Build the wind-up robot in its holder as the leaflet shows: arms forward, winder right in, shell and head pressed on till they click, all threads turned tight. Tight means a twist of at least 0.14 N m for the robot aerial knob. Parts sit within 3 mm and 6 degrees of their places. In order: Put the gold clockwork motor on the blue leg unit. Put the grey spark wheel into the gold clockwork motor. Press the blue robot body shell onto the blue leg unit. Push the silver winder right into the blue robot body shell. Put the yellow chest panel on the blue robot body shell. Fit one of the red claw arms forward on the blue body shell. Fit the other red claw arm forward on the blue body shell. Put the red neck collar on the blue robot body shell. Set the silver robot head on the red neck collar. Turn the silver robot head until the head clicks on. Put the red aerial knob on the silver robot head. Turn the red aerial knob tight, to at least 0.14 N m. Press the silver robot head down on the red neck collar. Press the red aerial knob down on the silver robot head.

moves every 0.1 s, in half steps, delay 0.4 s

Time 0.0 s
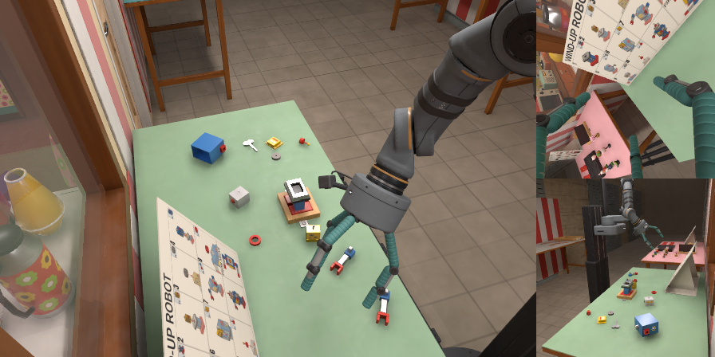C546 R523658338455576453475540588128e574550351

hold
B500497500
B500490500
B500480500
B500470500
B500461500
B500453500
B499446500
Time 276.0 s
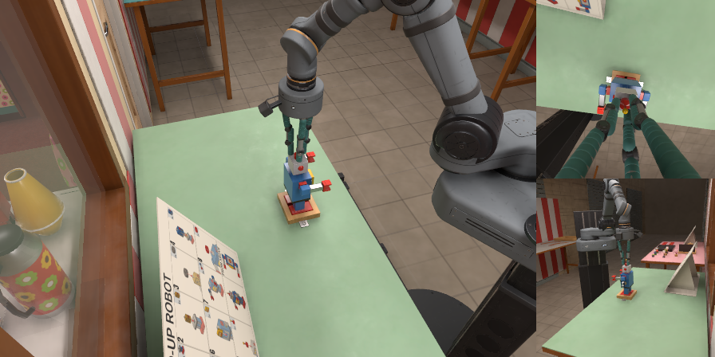C546 R516669439500600501407499538021e556559415

R500506500
R500510500
R498514501
R498516501499502498500
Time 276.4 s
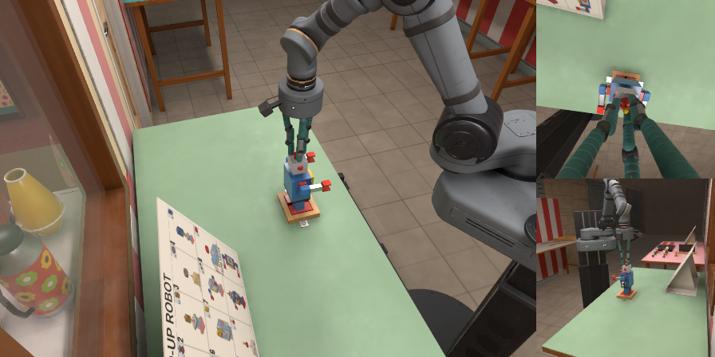C546 R516669439500600501407499537020e556559415

R498518501499510498500
R498518501499522498500
R498518501500528500500
R496502502500494500500
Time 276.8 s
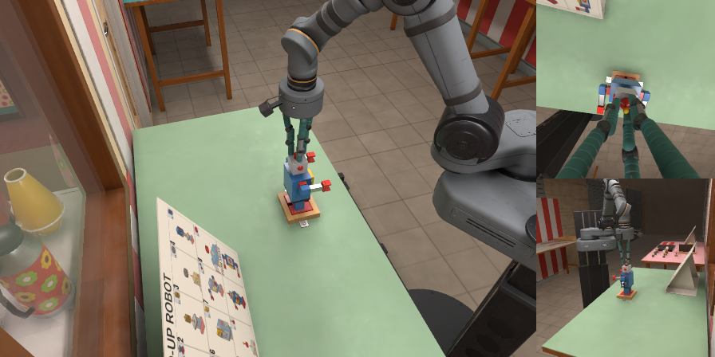C546 R516669439499600501407499538020e556559415

hold
hold
hold
hold
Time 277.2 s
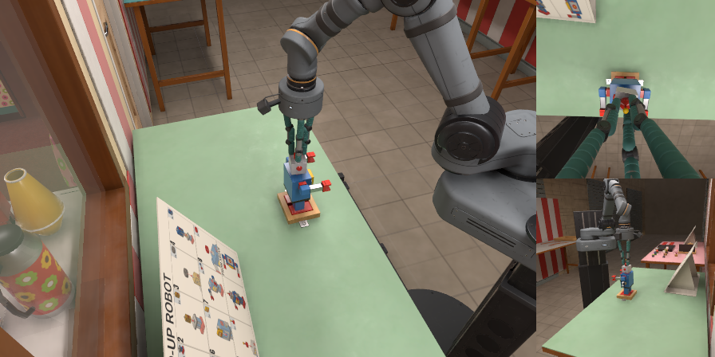C546 R516669439499600501412499548020e556560415

hold
R498502501500488500500
R498502501500478500500
R498502501500484500500
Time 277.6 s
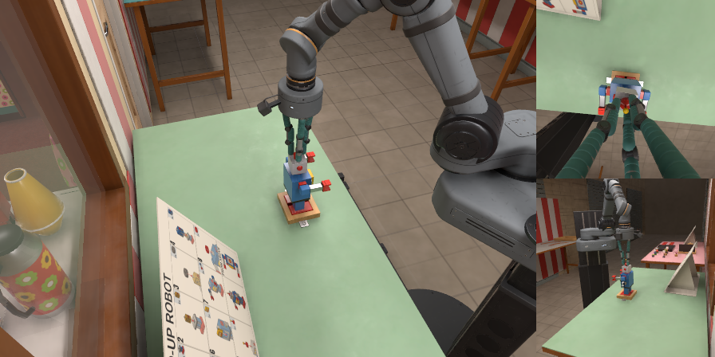C546 R516669439500600501409500542020e556559415

R498502501500494500516
hold
hold
hold
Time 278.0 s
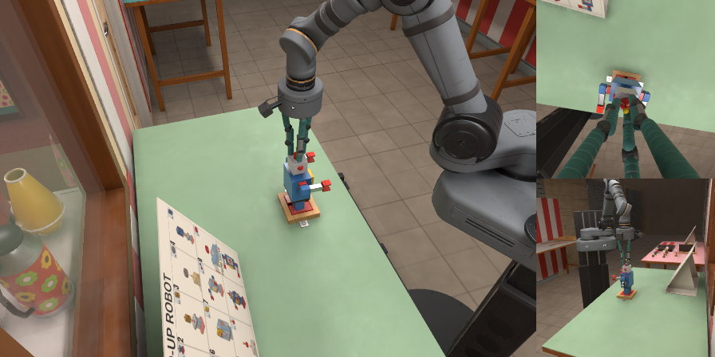C546 R516669439500600500406500533020e556559415

hold
R500498500
hold
hold
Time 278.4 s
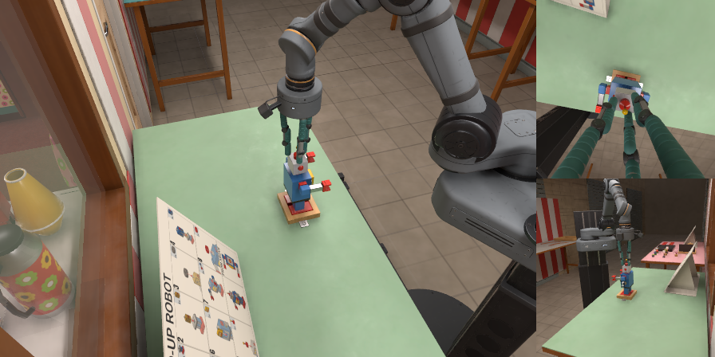C546 R515670439500600500405500532036e556559415

hold
R500486500
R500470500
R506450499
R513438495501498502540
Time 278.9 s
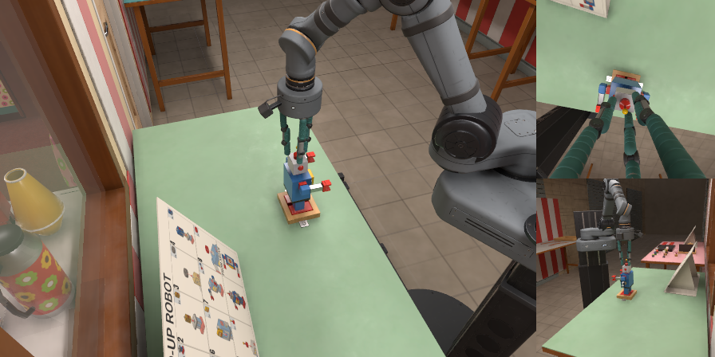C546 R515669439500600500405500532036e556559415

R529438487506490512540
R544444485512484523540
R555454481514480529540
R557464480514478529540
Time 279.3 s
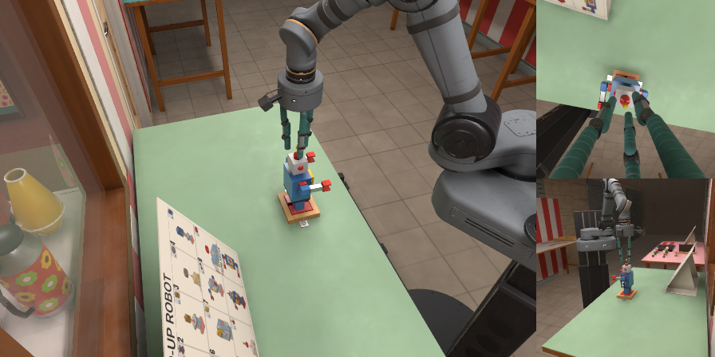C546 R516661439499600501405499532036e562555413

R552474483513480525540e597488430
R545480486512484519500e576498434
R532486488509490513500e552504451
R521492492505494509500e529504469
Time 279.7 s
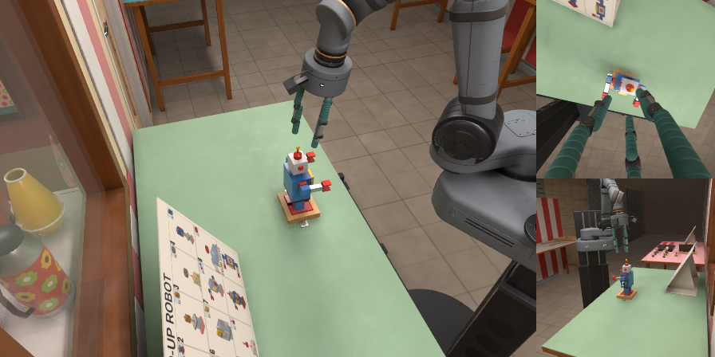C546 R526650435480598509404479519064e586548399

hold
hold
R500502500
hold
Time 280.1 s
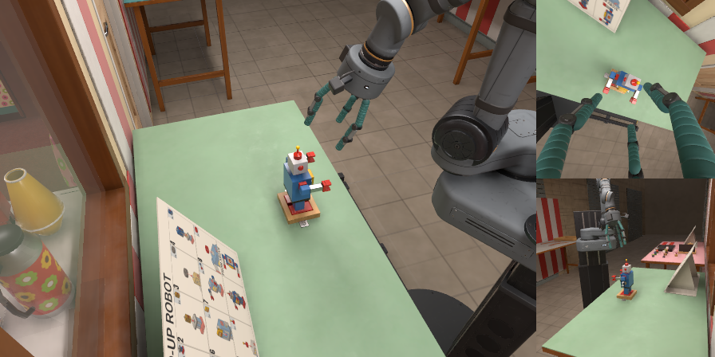C546 R534645432465593513407464506100e599548387

hold
hold
hold
hold
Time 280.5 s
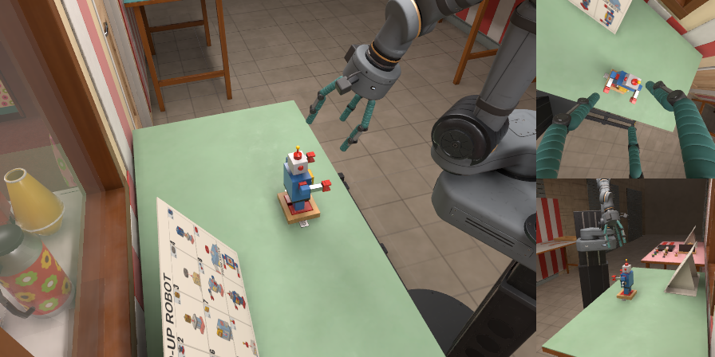C546 R535645432464593513407463506100e599548387

hold
hold
hold
hold
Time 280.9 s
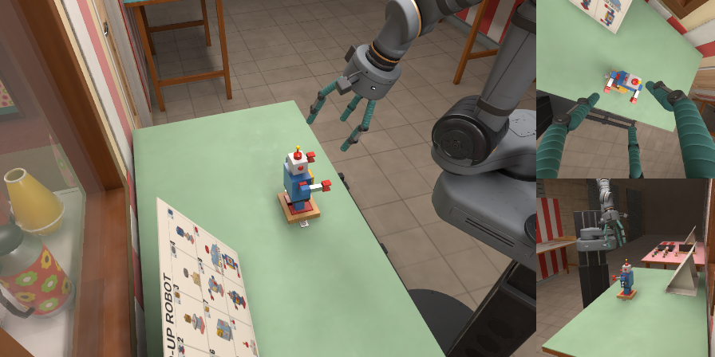C546 R535645432465593513407464506100e599548387

hold
hold
hold
hold
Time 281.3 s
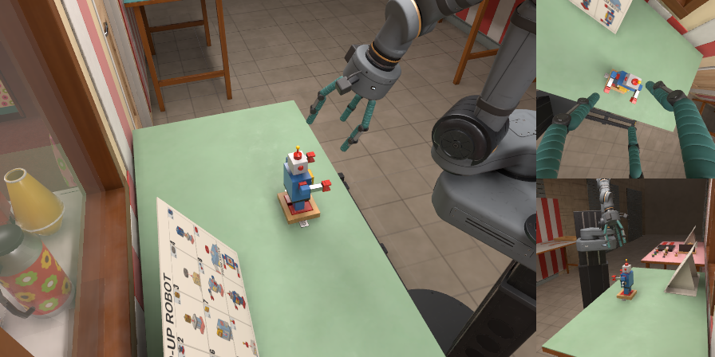C546 R535645432465593513407464506100e599548387

done
